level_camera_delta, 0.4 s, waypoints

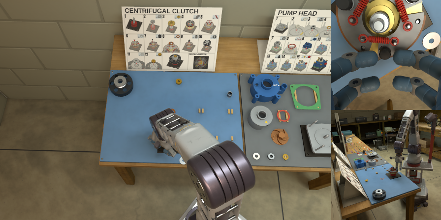R -2 1127 339, 1 100 0, 80 -1 -60, 16, tips 18 -16 130, 18 16 131, -18 16 130, -18 -16 130. Base. Camera 1199, 0 92 40, 100 0 0

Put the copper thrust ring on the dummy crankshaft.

R504446525500498501519t500491500i500509500m500510500r500490500 B500500500
